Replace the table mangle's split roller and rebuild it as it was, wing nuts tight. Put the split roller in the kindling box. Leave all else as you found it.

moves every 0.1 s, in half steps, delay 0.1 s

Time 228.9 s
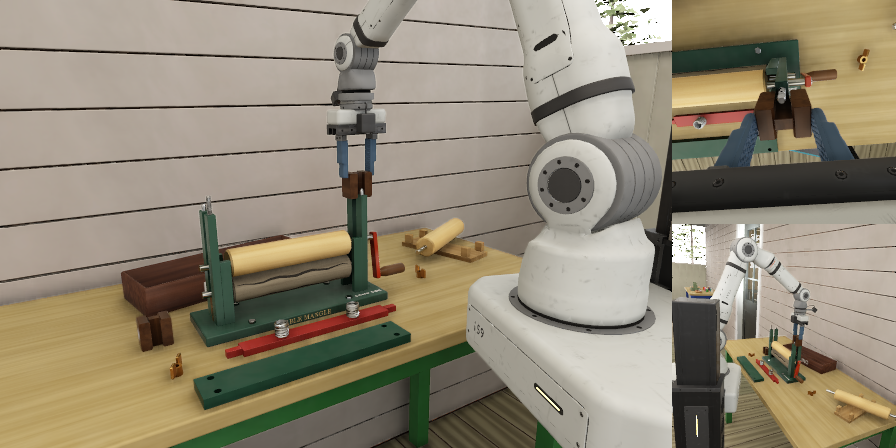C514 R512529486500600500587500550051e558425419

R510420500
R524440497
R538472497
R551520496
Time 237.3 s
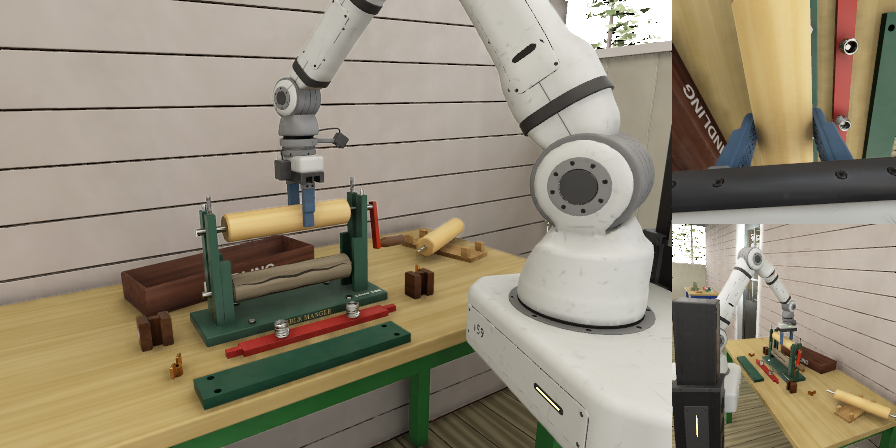C514 R485549470501600500550499413050e539433423

R501402498500498500500
R499396497500494500500
R496392495499488502500
R491392489499480502500
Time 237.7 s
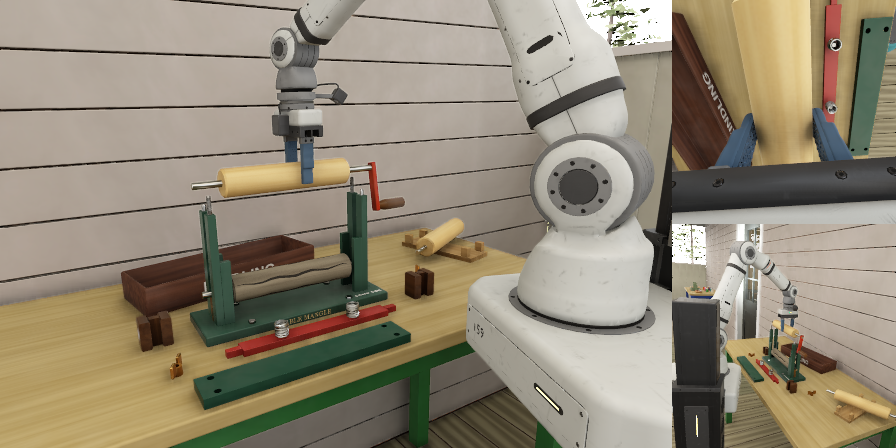C514 R484525470500600499554499416050e548426415

R489398485500474500500
R486414481500468500500
R486430481500464500500
R485444483500464500500
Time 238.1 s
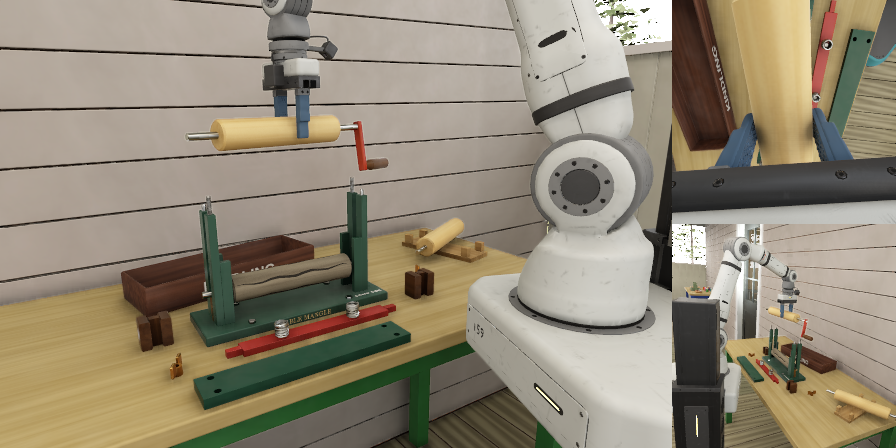C514 R482508467501600499569499428050e552424411

R485452483500464500500
R485460480500464500500
R485466480499464502500
R485470480499464502500
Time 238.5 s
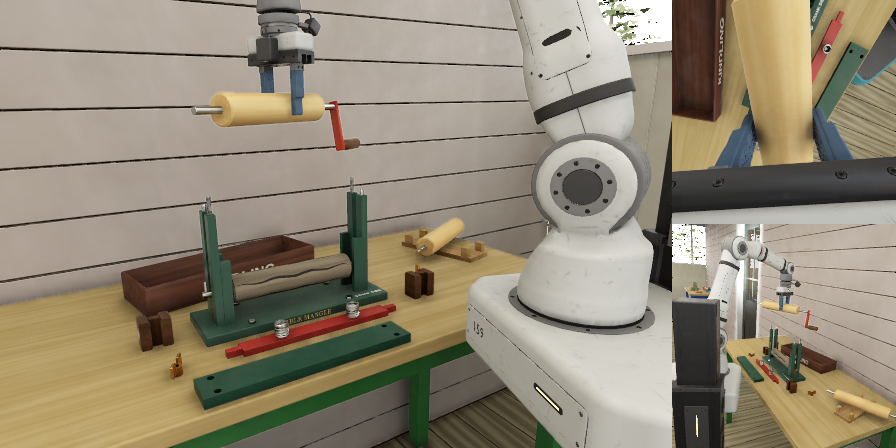C514 R478499463501600500586499450050e552424409

R485474480500464500500
R485476480500464500500
R484478481500464500500
R486482481500464500500
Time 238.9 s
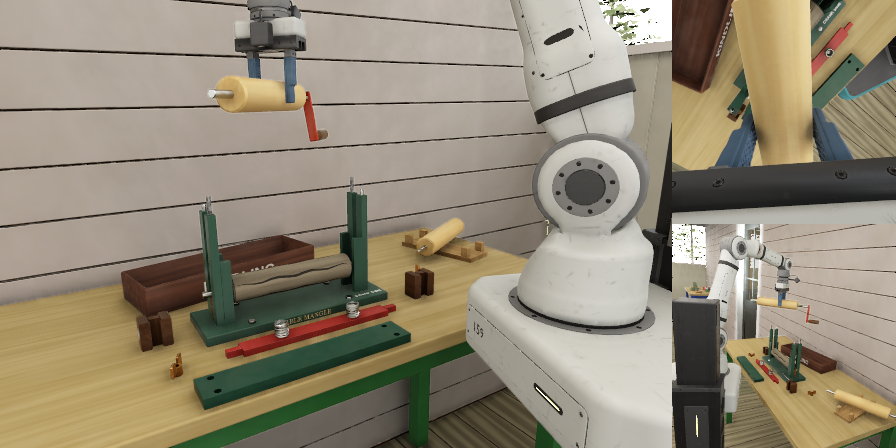C514 R474493458501600500598499479050e552424407

R485486480500464500500
R485486480500464500500
R485488480500464500500
R486490481499462502500
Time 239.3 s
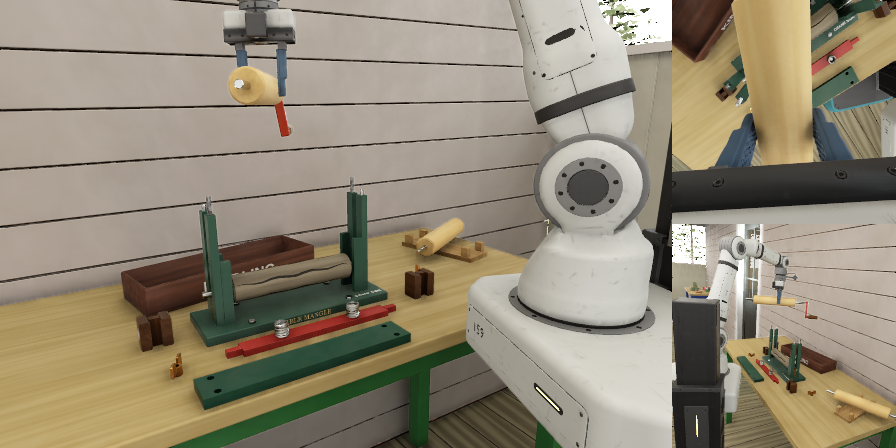C514 R471491454501600500600499503050e551424406

R485492480499462502500
R485492480500464500500
R485494480500464500500
R485496480500462500500
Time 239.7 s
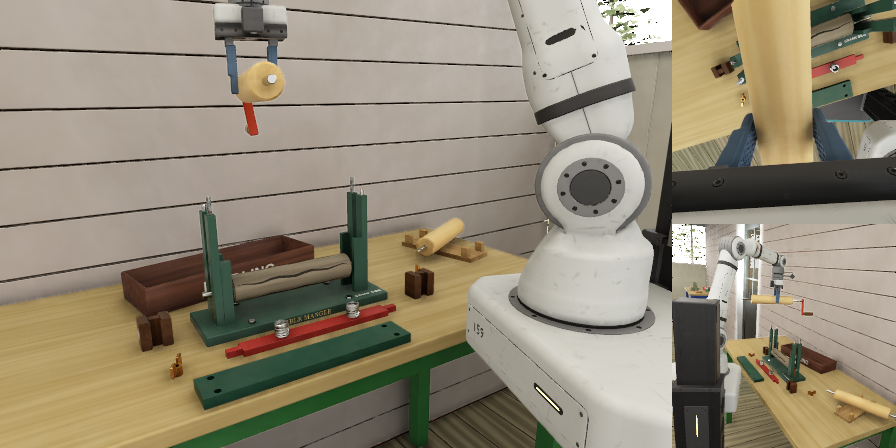C514 R468491450500600500595500531050e550424405

R485498480500462500500
R485498480498464499500
R484498481498464499500
R485500483500464500500
